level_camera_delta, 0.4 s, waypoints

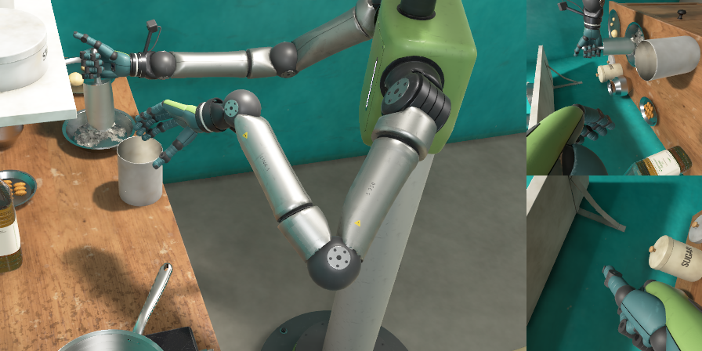R -365 928 1505, -55 -27 -79, -83 16 53, 0, tips 66 95 80, 22 40 60, 5 38 54, -12 39 47, -28 41 59. L -142 886 1131, -73 60 -32, 36 -7 -93, 91, tips 15 6 124, 21 -100 125, 4 -99 125, -12 -99 122, -27 -97 106. Camera 1179, 6 64 77, 100 -9 0

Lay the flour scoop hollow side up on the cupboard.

R489503527483507493500t499501500i500501497m500503500r500501500l500500499 L500500500500500500501t500500500i500500500m500500500l499498499
